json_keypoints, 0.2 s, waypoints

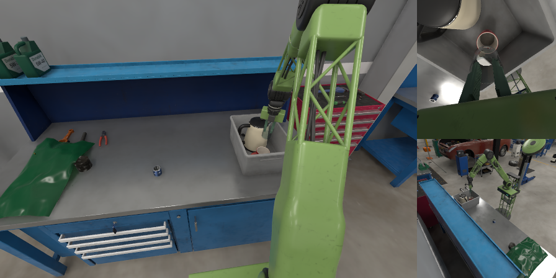R 762 -240 245, 0 1 -100, -51 -86 0, 24. Base. Camera 24 184 854, 76 -10 -64, -13 -99 0
{"arm": {"points": [762.2, -240.6, 364.8, 773.3, -221.2, 244.9, 751.0, -258.7, 244.7]}, "base": [0.0, 0.0, 0.000]}

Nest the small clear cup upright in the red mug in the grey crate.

{"arm": {"points": [762.2, -240.6, 334.8, 773.9, -220.3, 214.9, 750.4, -259.6, 214.7]}, "base": [0.0, 0.3, 0.000]}
